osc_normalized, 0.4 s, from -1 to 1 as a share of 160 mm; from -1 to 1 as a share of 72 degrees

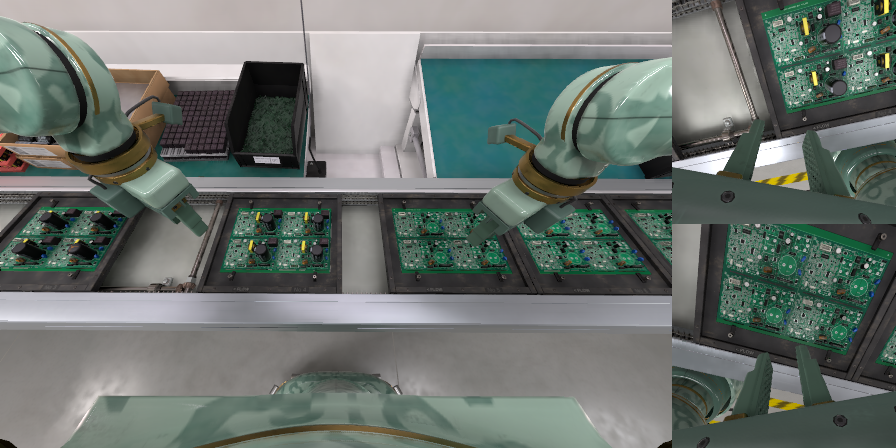R 400 -245 174, 0 1 -100, 48 -88 0, 25. L 408 238 197, 1 0 -100, -46 -89 -1, 40. Base. Head 0 57. Camera 211 0 496, 54 0 -84, 0 -100 0

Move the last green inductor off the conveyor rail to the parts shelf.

[0.000, 0.000, 0.000, 0.000, 0.000, 0.000, 0.54, -0.030, -0.011, 0.003, -0.001, 0.000, -0.008, 0.27, 0.000, 0.000, 0.000, 0.000, 0.000]
